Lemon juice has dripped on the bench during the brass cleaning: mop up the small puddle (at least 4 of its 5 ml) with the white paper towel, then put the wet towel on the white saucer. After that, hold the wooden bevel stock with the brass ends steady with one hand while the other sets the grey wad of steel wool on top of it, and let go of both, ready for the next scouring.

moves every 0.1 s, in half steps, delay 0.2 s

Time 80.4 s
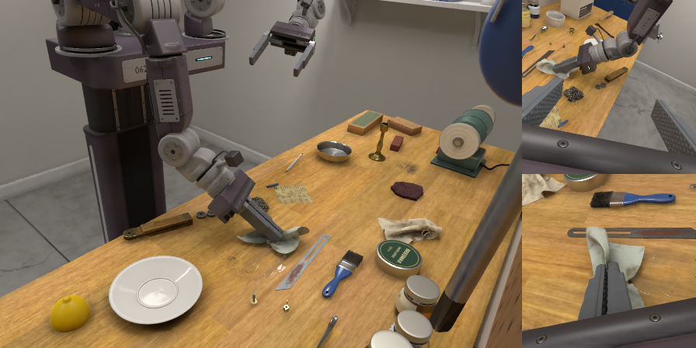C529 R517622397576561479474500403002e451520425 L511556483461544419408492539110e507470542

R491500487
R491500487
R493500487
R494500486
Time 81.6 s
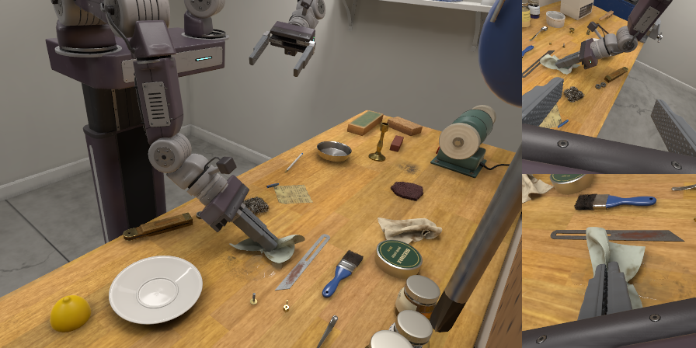C529 R514622390576561480474500403002e447521421 L511556483461544419408492539110e507470542

R494500486
R494500486
R494500486
R494500486
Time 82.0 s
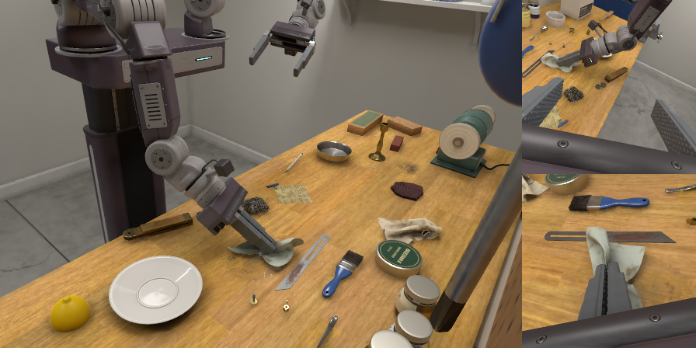C529 R514622387576561480474500403002e446522420 L511556483461544419408492539110e507470542

R494500486
R493500487
R493500487
R493500487
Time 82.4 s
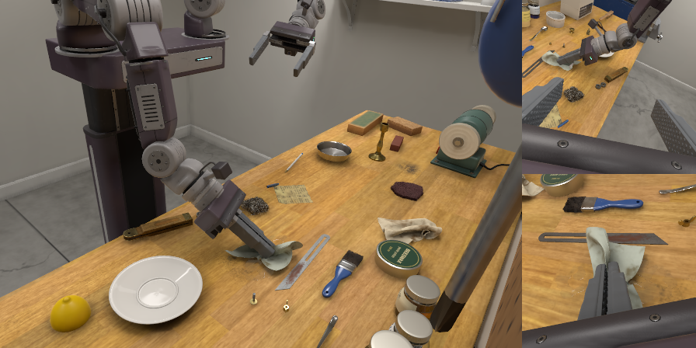C529 R513622385576561480474500403002e445522419 L511556483461544419408492539110e507470542

R491500487
R491500487
R493500487
R493500487
